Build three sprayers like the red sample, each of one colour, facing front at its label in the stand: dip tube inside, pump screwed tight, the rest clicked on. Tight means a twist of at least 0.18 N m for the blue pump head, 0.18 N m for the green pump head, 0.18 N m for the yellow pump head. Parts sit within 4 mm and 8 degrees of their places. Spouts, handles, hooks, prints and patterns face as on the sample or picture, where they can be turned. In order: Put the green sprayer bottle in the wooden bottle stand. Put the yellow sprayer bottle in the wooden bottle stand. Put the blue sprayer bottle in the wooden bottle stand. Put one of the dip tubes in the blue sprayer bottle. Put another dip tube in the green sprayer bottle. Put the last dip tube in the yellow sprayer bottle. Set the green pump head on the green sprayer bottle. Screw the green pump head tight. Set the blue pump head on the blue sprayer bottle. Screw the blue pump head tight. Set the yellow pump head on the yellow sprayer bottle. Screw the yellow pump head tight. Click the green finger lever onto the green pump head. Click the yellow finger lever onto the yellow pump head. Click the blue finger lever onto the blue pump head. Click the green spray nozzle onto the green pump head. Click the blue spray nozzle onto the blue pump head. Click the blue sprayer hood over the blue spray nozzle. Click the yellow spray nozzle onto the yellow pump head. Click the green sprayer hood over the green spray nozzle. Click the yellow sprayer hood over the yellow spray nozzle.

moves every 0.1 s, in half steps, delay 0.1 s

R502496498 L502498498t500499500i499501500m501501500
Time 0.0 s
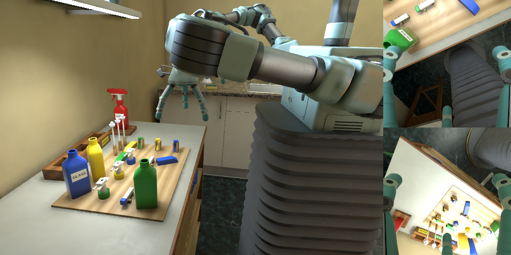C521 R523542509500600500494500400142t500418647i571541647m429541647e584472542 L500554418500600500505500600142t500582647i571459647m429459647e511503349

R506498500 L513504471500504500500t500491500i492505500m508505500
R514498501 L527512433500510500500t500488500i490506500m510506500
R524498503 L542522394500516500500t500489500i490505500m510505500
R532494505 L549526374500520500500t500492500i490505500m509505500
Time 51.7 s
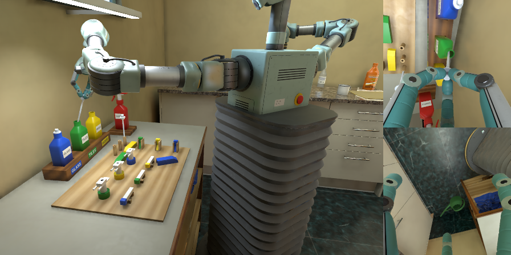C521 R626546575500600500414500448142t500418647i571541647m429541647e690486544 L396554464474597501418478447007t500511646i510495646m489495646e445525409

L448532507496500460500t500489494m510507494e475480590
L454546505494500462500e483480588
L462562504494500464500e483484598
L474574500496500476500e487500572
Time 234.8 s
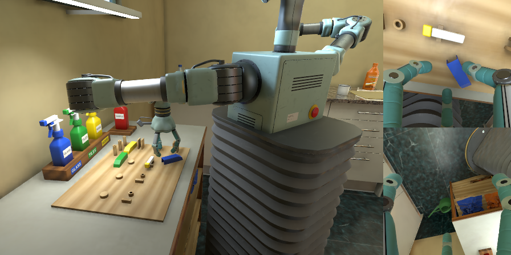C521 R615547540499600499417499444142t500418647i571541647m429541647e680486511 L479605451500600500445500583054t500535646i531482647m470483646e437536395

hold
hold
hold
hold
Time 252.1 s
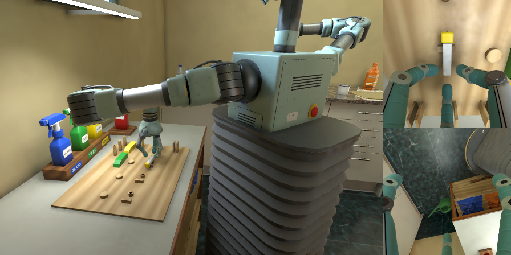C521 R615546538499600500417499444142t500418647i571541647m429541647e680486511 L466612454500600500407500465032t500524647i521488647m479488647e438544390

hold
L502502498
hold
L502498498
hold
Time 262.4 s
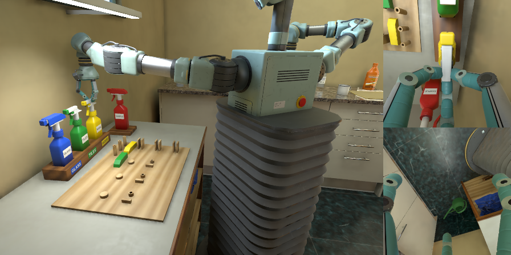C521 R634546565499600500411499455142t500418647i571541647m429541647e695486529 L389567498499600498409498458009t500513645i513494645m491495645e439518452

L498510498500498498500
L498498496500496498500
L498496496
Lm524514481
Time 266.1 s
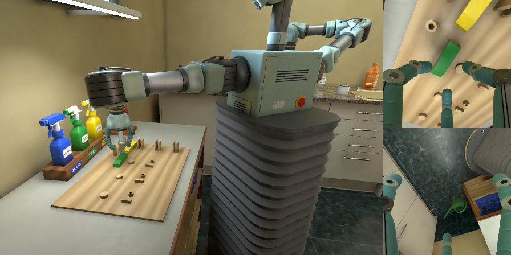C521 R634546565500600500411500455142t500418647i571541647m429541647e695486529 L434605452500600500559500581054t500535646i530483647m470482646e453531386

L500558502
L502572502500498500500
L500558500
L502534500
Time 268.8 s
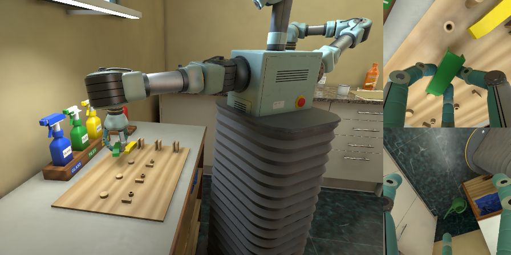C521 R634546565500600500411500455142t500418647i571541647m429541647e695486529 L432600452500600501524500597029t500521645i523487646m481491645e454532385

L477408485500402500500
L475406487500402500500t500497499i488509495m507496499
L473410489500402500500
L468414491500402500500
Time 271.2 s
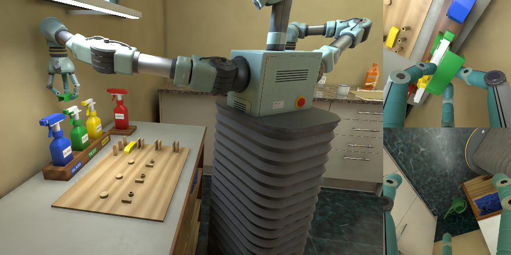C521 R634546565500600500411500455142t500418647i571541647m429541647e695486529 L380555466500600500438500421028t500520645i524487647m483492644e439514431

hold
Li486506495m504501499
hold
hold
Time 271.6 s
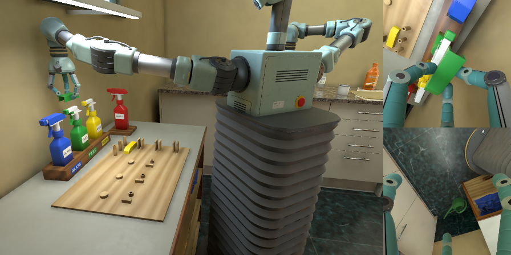C521 R634546565500600500411500455142t500418647i571541647m429541647e695486529 L380555466500600500438500421028t500520645i524488647m483492644e439514430

L510512498498498492500
L518526497495498486500i488508495m506499498
L520536497495498484500
L516536497497498488500
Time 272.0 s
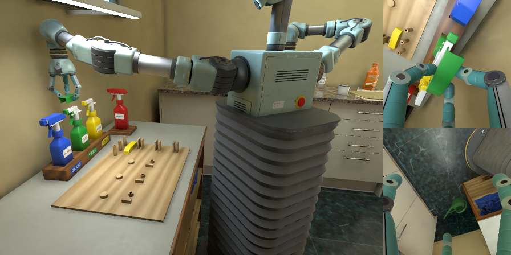C521 R634546565500600500411500455142t500418647i571541647m429541647e695486529 L382557466504600499439501421028t500520645i523487647m482494644e439515432

L510532496
L508526496i489508495m506497499
hold
L504504498500500500500
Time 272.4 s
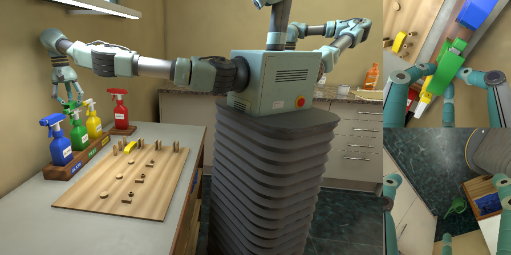C521 R634546565500600500411500455142t500418647i571541647m429541647e695486529 L384565465509600497440504420028t500520645i523487647m483493644e438518431

hold
hold
hold
L504496502
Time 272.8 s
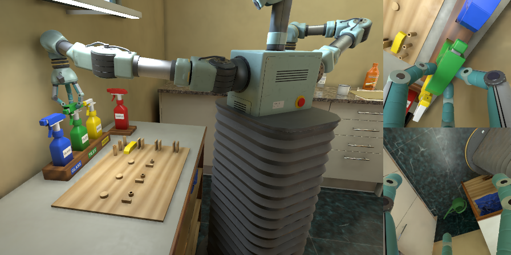C521 R634546565500600500411500455142t500418647i571541647m429541647e695486529 L384565465510600497440504420028t500520645i524488647m483493644e438518432

L504498502
L504504502
L502510500
L502508498
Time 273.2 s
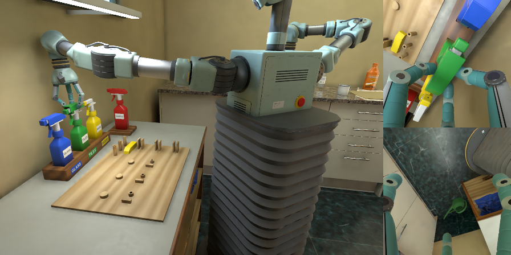C521 R634546565500600500411500455142t500418647i571541647m429541647e695486529 L384565466510600497440504420028t500520645i524488647m483493644e438518432

hold
L504498498
hold
hold
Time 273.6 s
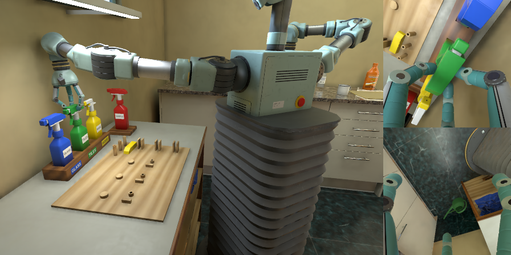C521 R634546565500600500411500455142t500418647i571541647m429541647e695486529 L384567465509600497440504420028t500520645i524488647m483493644e438519431

Lt500498500i494504498m503499499
L502494500t500499500i499500500m501500500
Lt500502500i501499500m499499500
L504490500500500502500t500503499i502499499m497498500
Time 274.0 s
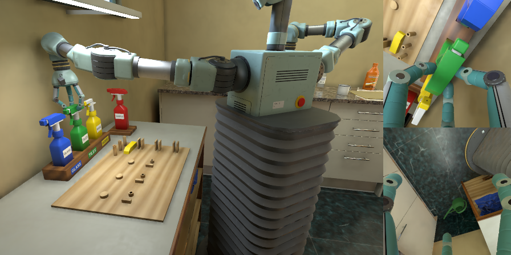C521 R634546565500600500411500455142t500418647i571541647m429541647e695486529 L384567465509600497440504420029t500520645i525487648m483493644e438519431

L504478498500500506500t500504500i503499499m496497500
L506466498502500510500t500508501i504497499m492494501
L514456499505500514500t500508502i503498500m492494502e504486462
L520454501505500514500i501499500m494495502
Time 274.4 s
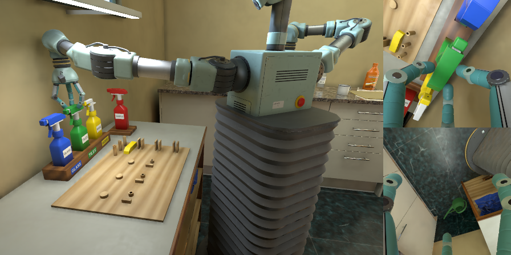C521 R634546565500600500411500455142t500418647i571541647m429541647e695486529 L384564466506600498440502420038t500526645i528485647m479490644e438518429

L518466501t500503501m496497501
Lt500502500i499500500m498498501
L504496500500500500500
Lt500501500
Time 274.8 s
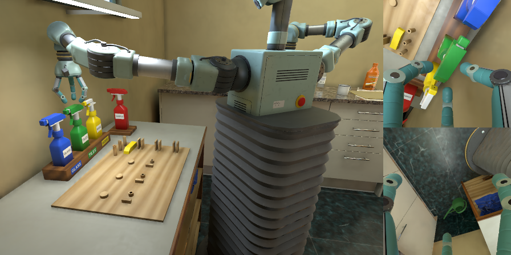C521 R634546564500600500411500455142t500418647i571541647m429541647e695486529 L386558466500600500440500420048t500532646i529484647m473485646e439517423

hold
Lt500496500i495502500m505502500
L504498496
L504500498t500496500i495502500m505502500
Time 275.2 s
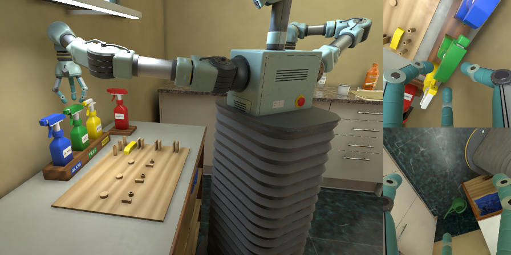C521 R634546565500600500411500455142t500418647i571541647m429541647e695486529 L386558466500600500439500420047t500532646i528484647m473485647e439517423

L502502498t500496500i495502500m504503500
L502502500t500496500i496503500m504503500
L502502498t500496500i496503500m504503500
L504502498t500496500i496503500m505503500
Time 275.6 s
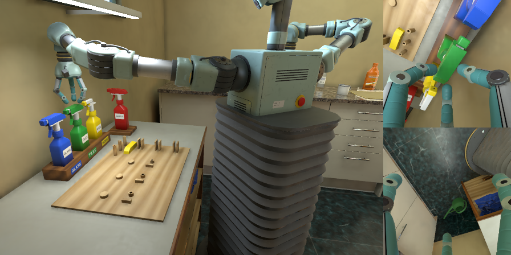C521 R634546565500600500411500455142t500418647i571541647m429541647e695486529 L386559466500600500439500420034t500526646i522487647m479488647e439517423

L504502498t500496500i495502500m505502500
L502502498t500496500i495502500m505503500
L502502498t500496501i495503500m505503500
Lt500496501i495503500m505503500
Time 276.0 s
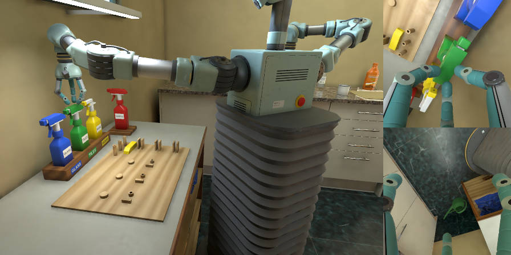C521 R634546565500600500411500455142t500418647i571541647m429541647e695486529 L386560466500600500439500420023t500521646i516490647m484491647e439518423

L504500500t500495500i495503500m505503500
L502504498t500494500i495503500m505503500
L502510498500502502500t500494500i495503500m505503500
L502514498t500495500i495503500m505503500
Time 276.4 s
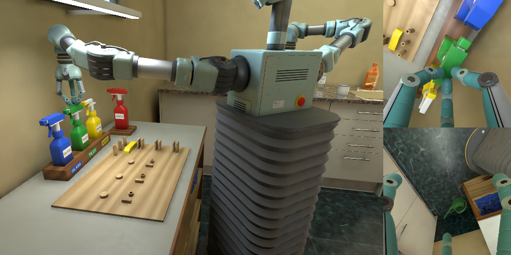C521 R634546565500600500411500455142t500418647i571541647m429541647e695486529 L386561466500600500439500421008t500514647i510494647m491495647e439518422

L504518498t500494500i495503500m505503500
L502524498500502500500t500494500i495503500
L500532496t500494499
L498534496t500495498i494502497m506502497
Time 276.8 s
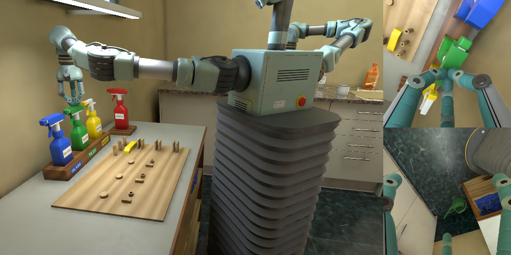C521 R635546564499600500411499455142t500418647i571541647m429541647e695486529 L386562466498600501438500421000t500510648i507497648m493497648e439519422

L496536494t500492496i490505494m511505494
L494524494t500489494i486507491m515507491
L496504494500498496500
L496492496500496496500
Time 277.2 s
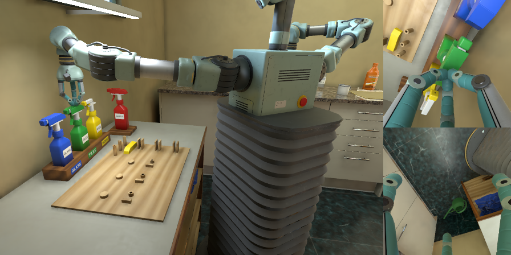C521 R635546565499600500411499455142t500418647i571541647m429541647e695486530 L387562466498600501438499422000t500508647i506498647m495498647e439519422

L500490496
hold
Lt500490495
hold
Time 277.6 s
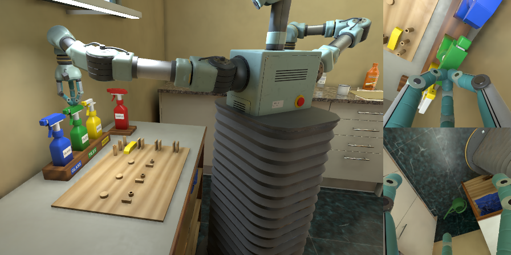C521 R633546565500600500411500455142t500418647i571541647m429541647e695486529 L386561466500600500439500421000t500508647i506497647m495498647e439518422

hold
hold
L500498500
L500498498t500493497i490505495m510505495
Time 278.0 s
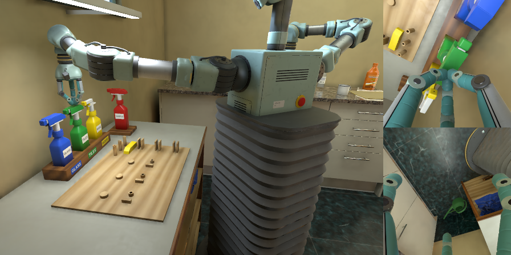C521 R634546565499600500411499455142t500418647i571541647m429541647e695486529 L386561466500600501439500421000t500508647i506497647m495498647e439518422

Lt500496498i495503497m506503497
hold
hold
Lm506503497
L504494500500504500500t500496498i495503497m505503497
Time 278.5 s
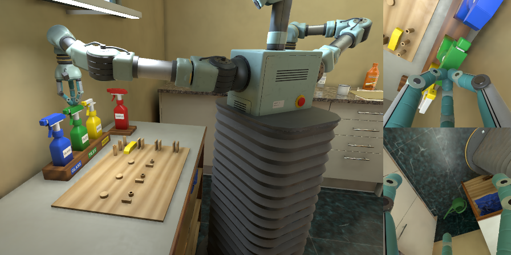C521 R634546565500600500411500455142t500418647i571541647m429541647e695486529 L386561466500600501439500421000t500509647i507497647m494497647e439518422

L514480501500522500500t500504499i502498499m497499499
L526464505500544502500t500518500i516491500m484491500
L540468506500568502500t500526500i524486500m475485500
L550486508500586500500t500522500i522487500m478487500
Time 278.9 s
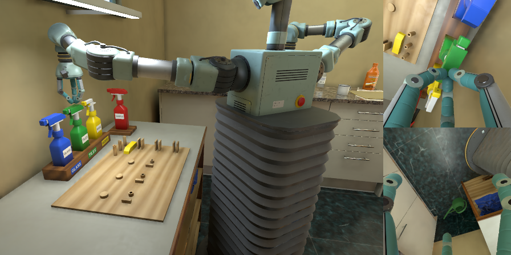C521 R634546565500600500411500455142t500418647i571541647m429541647e695486529 L388557467500600501426500433018t500520647i514493647m486493647e440517420

L554500508498596500500
L554506510498600500500
L550512510500600500500t500501500
L549516512500600500500i500499500m500499500
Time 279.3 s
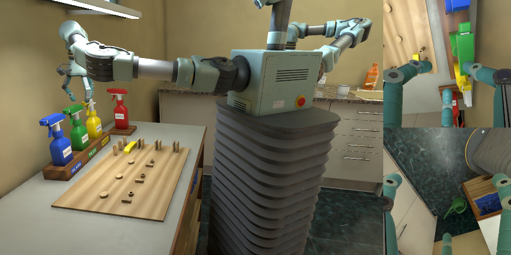C521 R634546565500600500411500455142t500418647i571541647m429541647e695486529 L397557468499600500402499481056t500536647i531483646m469483647e441518416

L547522512500600500500t500499500i499500500
L545526512500600500500
L542532510500598498500
L539536510500598498500
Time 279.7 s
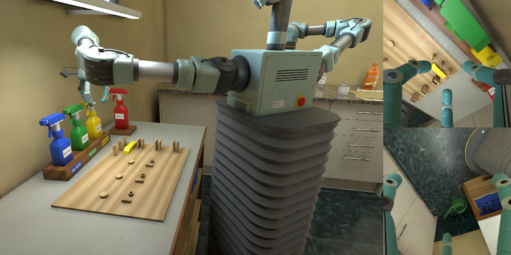C521 R634546565500600500411500455142t500418647i571541647m429541647e695486529 L405562471499600500411499545056t500536647i531482646m469482647e441520412

L539540512500600500500
L537542512500600500500
L537544512500600500500
L535546512500598500500
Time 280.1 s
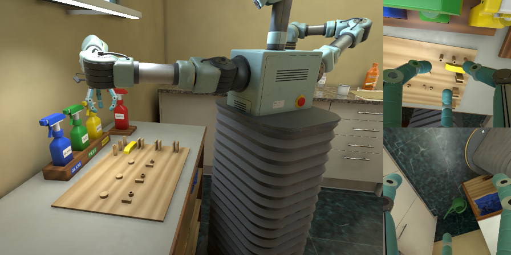C521 R634546565500600500411500455142t500418647i571541647m429541647e695486529 L412570473500600500456500590056t500536647i531482646m469482647e442523410

L535548512502598500500
L535548512502598500500
L533548513500600500500
L533548513500600500500
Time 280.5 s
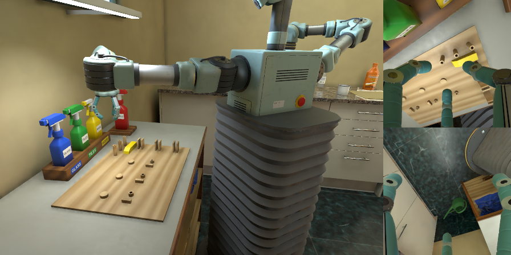C521 R634546565500600500411500455142t500418647i571541647m429541647e695486529 L419579476500600500519500598056t500536647i531482646m469482647e442525409

L533548515500600500500
L535548514500600500500
Re498498500 L535548512500600500500e497498512
L535548512500598500500
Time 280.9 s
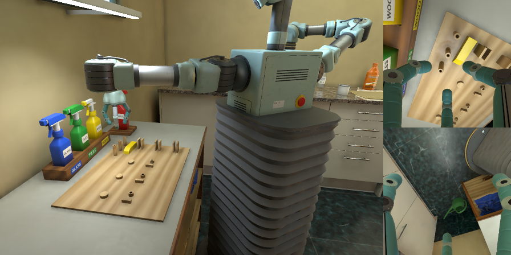C521 R634546565500600500411500455142t500418647i571541647m429541647e695486529 L425590479500600500580501559056t500536647i531482646m469482647e441526411

L533546513502598500500
L533546511500596500500
L528540509500586500500
L522532509500568500500
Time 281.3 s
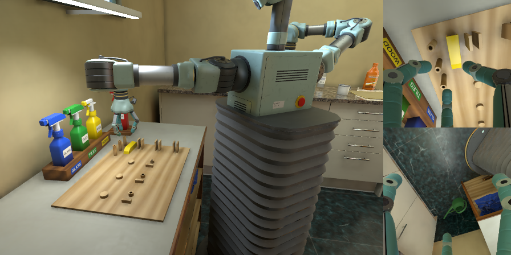C521 R634546565499600500411499455142t500418647i571541647m429541647e695486529 L431599481500600500600500507056t500536647i531482646m469482647e441526412

L514518505500540500500
hold
hold
hold
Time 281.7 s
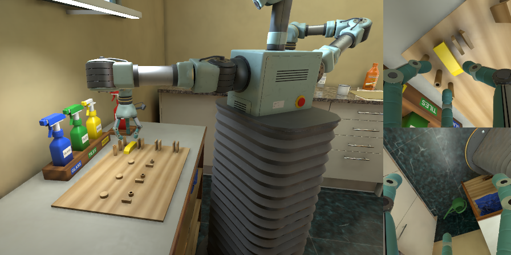C521 R634546565500600500411500455142t500418647i571541647m429541647e695486529 L434603482500600500597500476056t500536647i531482646m469482647e440527414

hold
L500512498
L500528498500500498500
L500538498
L500538500
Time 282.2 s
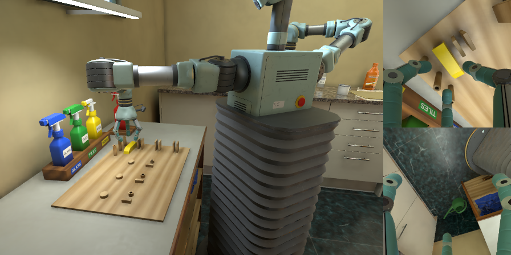C521 R634546565500600500411499455142t500418647i571541647m429541647e695486529 L433608482501600500597499476056t500536647i531482646m469482647e440528415

L500538500
L502538498
L502534496
L502526498
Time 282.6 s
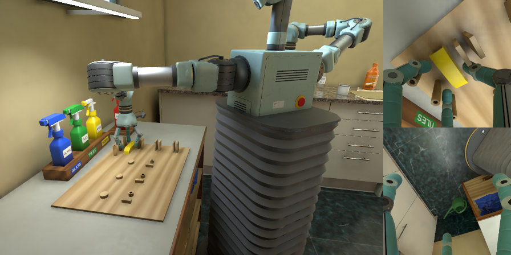C521 R634546565500600500411500455142t500418647i571541647m429541647e695486529 L433614482501600500597499476056t500536647i531482646m469482647e440529417

L502514498
L502504500
hold
hold
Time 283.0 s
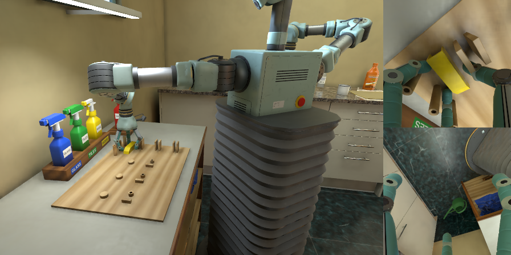C521 R634546565500600500411500455142t500418647i571541647m429541647e695486529 L433617482500600500597499476056t500536647i531482646m469482647e440530418

hold
Lt500491500i493504500m508504500
Lt500488500i490506500m511506500
Lt500492500i490505500m510506500
Lt500496499i495503499m505503498
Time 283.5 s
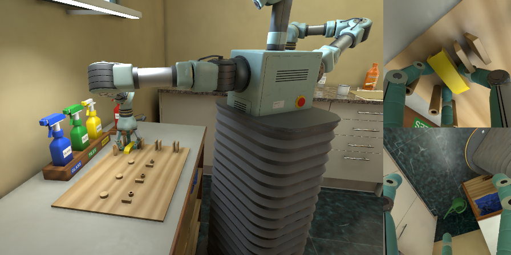C521 R634546565500600500411499455142t500418647i571541647m429541647e695486529 L433617482500600500597499476037t500526647i523486647m477486647e440530418

Lt500493497i493504497m507505496
Lt500490496i492506496m509506495
L502480498m507506497
L502450498i494506497m507506497
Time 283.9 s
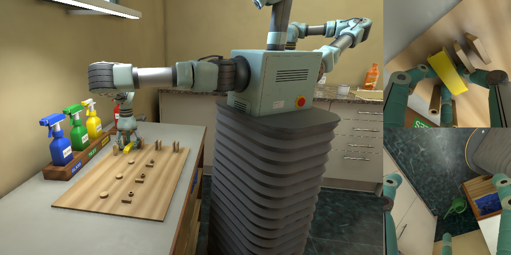C521 R634546565500600500411500455142t500418647i571541647m429541647e695486529 L433617482501600500597499476029t500526646i517488645m483488644e440530418

L500420500502496500500t500490497i496505498m504506498
L496402500502486500500t500491497i496505498m504506498
L488404503500464500500
Re496498502 L480418507498434500500e498478506
